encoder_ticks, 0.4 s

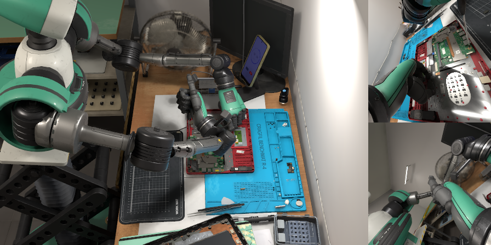R joints 86 14 -121 64 27 91 149, 367 64 215, -92 19 34, 24 96 12, 0, tips 54 100 77, 23 46 56, 5 44 53, -12 42 47, -29 40 44. L joints 41 23 -29 79 65 -76 -55, 547 111 10, 1 -1 -100, -26 96 -2, 1, tips 18 -35 107, 18 -58 108, 6 -43 74, -10 -40 66, -22 -39 60. Torso joints 224. Base. Camera 439 -1183 1246, -2 73 -68, 100 -3 -6
3027,2202,670,2774,2360,3086,3742,0,54,100,77,23,46,56,5,44,53,-12,42,47,-29,40,44,2519,2314,1716,2948,2783,1182,1427,1,18,-35,107,18,-58,108,6,-43,74,-10,-40,66,-22,-39,60,224,0,0,2048

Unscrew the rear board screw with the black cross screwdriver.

3033,2207,673,2784,2362,3082,3747,0,55,100,77,23,48,55,5,47,52,-12,44,46,-30,42,43,2519,2312,1711,2941,2777,1183,1427,1,18,-35,106,17,-61,109,6,-43,74,-10,-40,66,-21,-39,60,224,0,0,2048
